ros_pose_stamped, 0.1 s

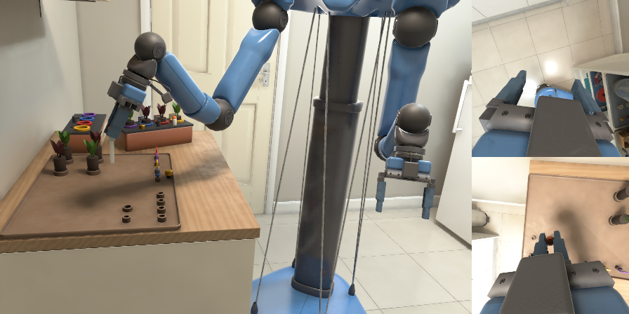R 618 -410 209, 36 -27 -90, -61 -79 -1, 16. L 410 273 77, 37 7 -93, 17 -99 -1, 94. Base. Camera 1378 248 495, -87 -37 -33, -41 91 5
right_pose: {position: {x: 0.6181, y: -0.4102, z: 0.2091}, orientation: {x: 0.921, y: -0.315, z: 0.217, w: 0.070}}
right_gripper: {position: 0.0162}
left_pose: {position: {x: 0.4098, y: 0.2730, z: 0.0767}, orientation: {x: -0.978, y: -0.084, z: -0.189, w: 0.019}}
left_gripper: {position: 0.0940}
base: {forward: 0.0000, left: 0.0000, turn_left: 0.000}

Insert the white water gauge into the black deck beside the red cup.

right_pose: {position: {x: 0.5874, y: -0.4549, z: 0.2197}, orientation: {x: 0.913, y: -0.326, z: 0.232, w: 0.078}}
right_gripper: {position: 0.0123}
base: {forward: 0.0000, left: 0.0001, turn_left: 0.000}
